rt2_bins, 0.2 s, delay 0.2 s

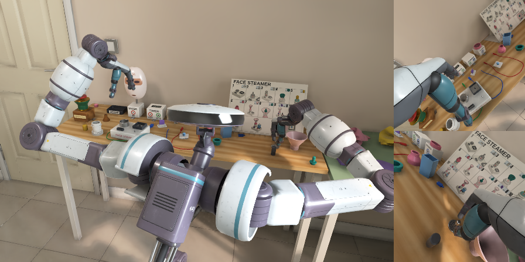R 778 -141 41, 5 4 -100, 76 64 6, 14, tips 21 34 153, 23 82 154, 9 54 93. L 447 556 275, 0 0 -100, -100 0 0, 119, tips 21 14 152, 30 -130 154, 6 -130 154. Base. Camera -558 -372 722, 80 41 -44, 47 -88 3

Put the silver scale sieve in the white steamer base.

0 128 128 128 128 128 128 241 128 130 128 128 127 128 128 128 128 128 128 128 128 128 128 0 128 128 128 128 128 128 128 128 128 128 128 128
